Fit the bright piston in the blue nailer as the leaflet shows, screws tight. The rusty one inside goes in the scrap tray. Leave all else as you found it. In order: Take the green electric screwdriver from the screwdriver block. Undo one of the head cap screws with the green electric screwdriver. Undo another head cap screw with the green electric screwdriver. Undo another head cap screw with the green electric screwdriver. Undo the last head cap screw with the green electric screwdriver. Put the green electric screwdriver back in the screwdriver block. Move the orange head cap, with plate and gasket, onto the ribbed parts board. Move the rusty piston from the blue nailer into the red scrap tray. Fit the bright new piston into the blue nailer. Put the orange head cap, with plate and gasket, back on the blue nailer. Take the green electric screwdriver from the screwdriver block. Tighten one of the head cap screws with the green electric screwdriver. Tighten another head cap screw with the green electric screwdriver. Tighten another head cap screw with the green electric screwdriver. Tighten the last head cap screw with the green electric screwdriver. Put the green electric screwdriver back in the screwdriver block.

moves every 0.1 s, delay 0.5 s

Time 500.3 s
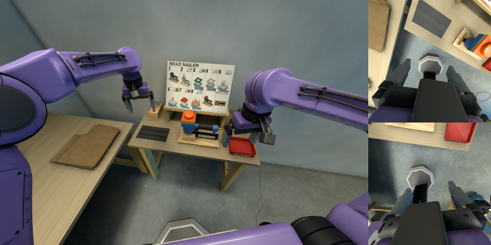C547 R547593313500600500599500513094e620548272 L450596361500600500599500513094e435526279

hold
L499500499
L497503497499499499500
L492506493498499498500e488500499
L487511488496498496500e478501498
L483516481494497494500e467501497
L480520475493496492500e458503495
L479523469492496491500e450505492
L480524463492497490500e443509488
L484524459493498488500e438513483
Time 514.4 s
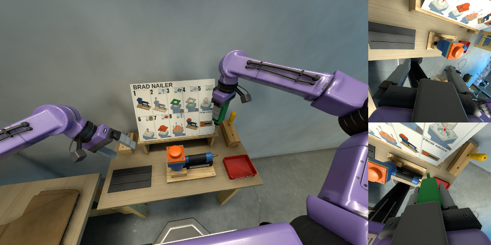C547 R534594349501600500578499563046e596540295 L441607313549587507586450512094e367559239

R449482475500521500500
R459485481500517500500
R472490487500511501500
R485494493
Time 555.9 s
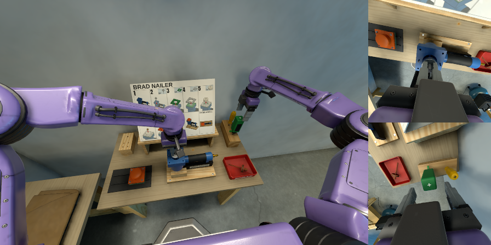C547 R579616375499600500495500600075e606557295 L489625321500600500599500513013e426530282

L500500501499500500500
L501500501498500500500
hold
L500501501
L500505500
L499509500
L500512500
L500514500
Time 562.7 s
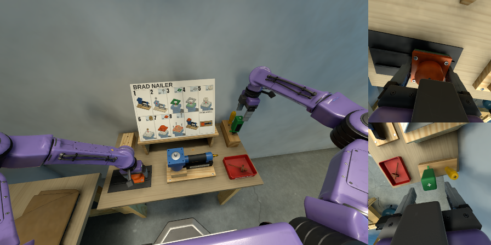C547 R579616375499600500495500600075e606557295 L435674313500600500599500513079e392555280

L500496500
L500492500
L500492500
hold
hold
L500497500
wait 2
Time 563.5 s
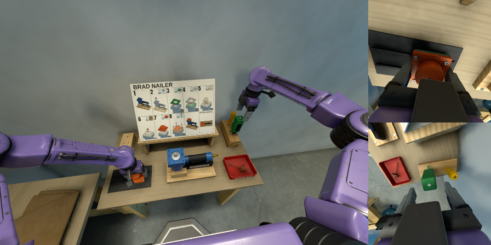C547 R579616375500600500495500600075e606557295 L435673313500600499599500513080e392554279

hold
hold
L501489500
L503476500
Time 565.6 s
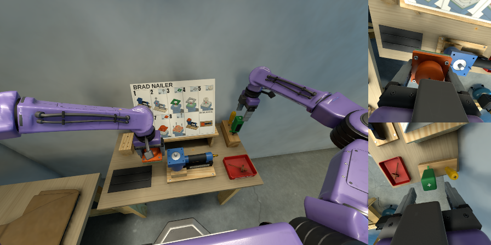C547 R579617375500600500495500600075e606557295 L470620319500600500599500514080e412528275

L501510500
L499503500
hold
hold
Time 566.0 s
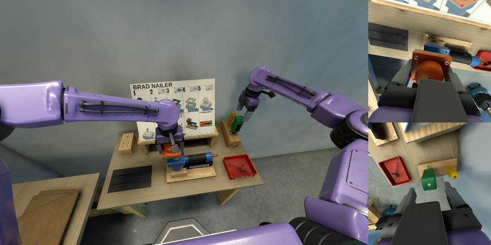C547 R579617375499600500495500600075e606557295 L486620322500600499599500513080e423529280

hold
hold
L500501499
L500502498
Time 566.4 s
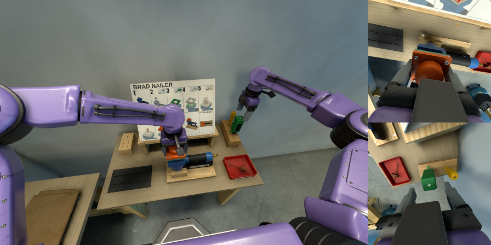C547 R579616375500600500495500600075e606557295 L489624322500600500599500513080e426530282

L500502498501500501500
L500501499
L500503500
L500506500500500500500
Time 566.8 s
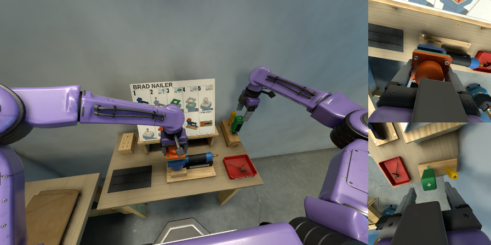C547 R579616375499600500495500600075e606557295 L489624322500600500599500513080e426530282

L500509500
L500510500
hold
hold
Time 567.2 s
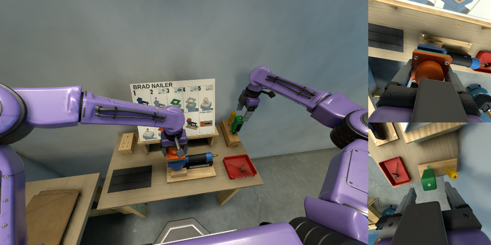C547 R579616375499600500495500600075e606557295 L489625322500600501599500513080e426530282

hold
hold
R499508499 L500501500
R498518498 L500504500
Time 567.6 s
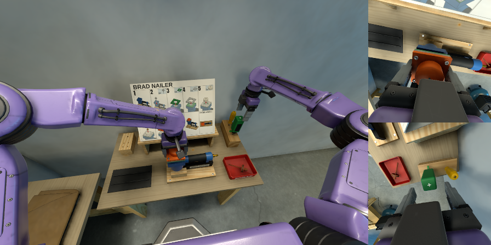C547 R579616375499600500495500600075e606557295 L489628322500600500599500513080e427531283

R498531498499500499500 L500506500
R499540499 L500506500
R499546500
R500547500e500519505 L499502500500500500514
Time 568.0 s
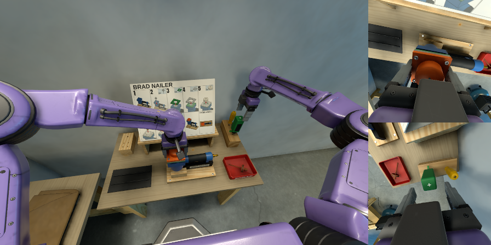C547 R579616375499600500495500600075e606557295 L489629322500600500599500513080e427531284

R500541499
R500531499
R500519500
hold
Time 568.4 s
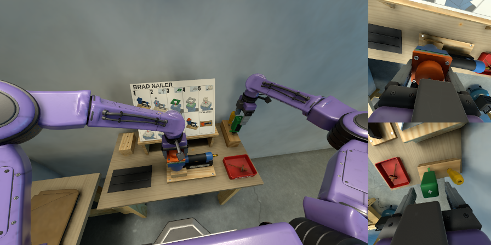C547 R578626375500600499495501600075e606559296 L489631322500600500599500513080e428532284

L500500499
hold
hold
R500500499500500500460
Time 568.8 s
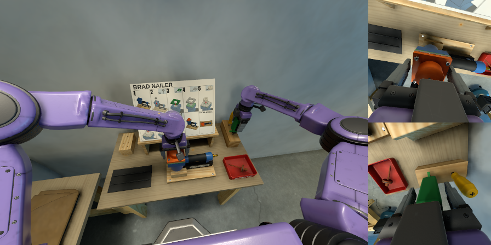C547 R578639374500600499495501600075e606565298 L489631322500600500599500513094e428532284

R500500499500500500460
R500499499500500500460
R500499500
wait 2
R500500500500500500460
R500500499500500500490
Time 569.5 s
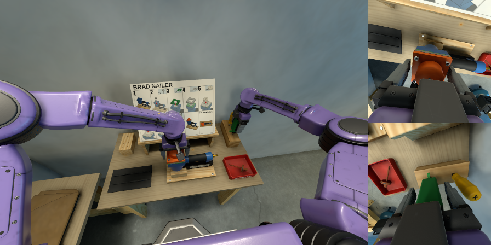C547 R578640374500600499495501600075e606565298 L489631322500600500599500513094e428532284

R500500499500500500490
R500500499500500500490
R500494499 L500494500e496500499
R500484499 L500484500e494496496
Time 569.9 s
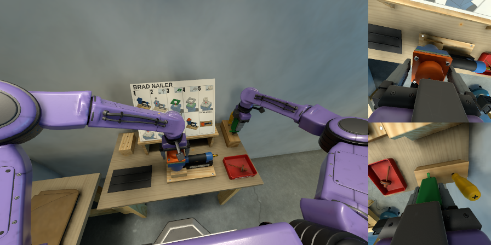C547 R578640375500600500495500600046e606565298 L489631322500600500599500513094e428532284

R500469500 L500469500500500499500e491490491
R499453499 L500454499501500498500e488484485
R498445498500502500500 L501452499501500494500e480486484
R495443497500506500500 L502463499502500488500
R491449494500512500500 L502477501502500482500
R486458492500517500500 L501486503503500478500
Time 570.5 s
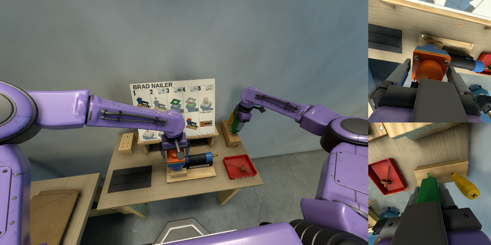C547 R578638374500600500495500600046e606565297 L489629322500600500599500513094e427532284

R480465489500521500500 L500488505503500476500
R475469485500524500500 L498487506503500475500
R470471482500525500500 L497485507503500475460e451527490
R465473479500525500500 L495482508503500476460e452530489
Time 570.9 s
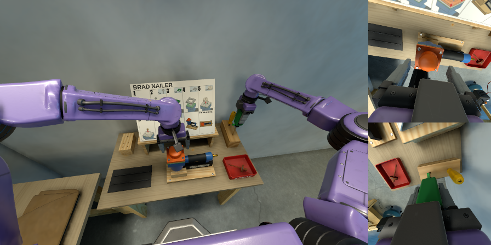C547 R577620374500600500500500600046e606558296 L489615322510599502599490513094e418528279

R460474477499524500500 L493480510503500476460
R456475475499524500500e491479496 L490477512503500476460
R452475473500525500500e488478497 L487475514504500476463
R449476471500525500500 L484472516503500476500
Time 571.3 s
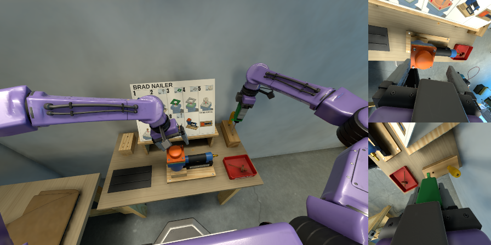C547 R572611371500600500521500598046e606553294 L490611323533594505593467513091e407532277

R446476470500525500500 L481469519504500476500
R444477469500525500500 L477465521503500476500
R442478468500525500500e473471498 L474462523503500476500
R440479468500525500500 L471460525503500477500
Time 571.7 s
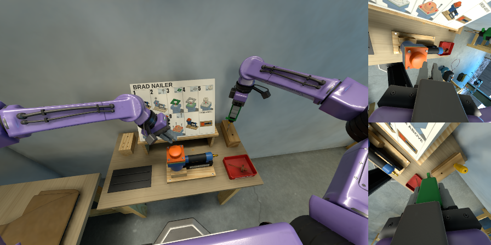C547 R559603363500600500547500589046e604546292 L488605327556582508581443511000e393542273

R439479467500524501500 L473463523503500479500
R439480467500524501500 L477469520503500483500
R440480467500525501500e460472494 L484478513502500488500
R440480468500525500500e458474493
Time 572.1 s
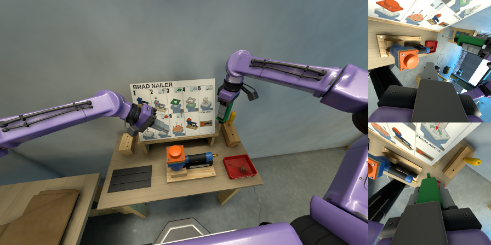C547 R540595353501600500572499570046e596535291 L481593334578562511561421508000e380555267

R441481469500525500500 L497495502
R444482471500524500500
R451484475500521501500
R461486480500517501500
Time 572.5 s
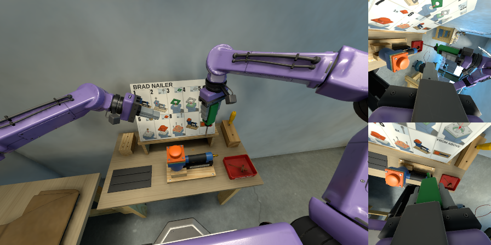C547 R523589344500600500586500551046e588528290 L473584340588546512545411506000e377560265

R474490487500511501500
R487494493
hold
hold
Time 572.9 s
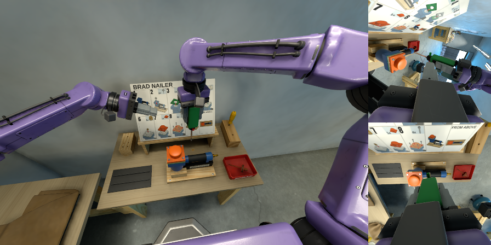C547 R503583333501600500597499523046e571518286 L472581341590542512542409505000e377562264

hold
hold
hold
hold
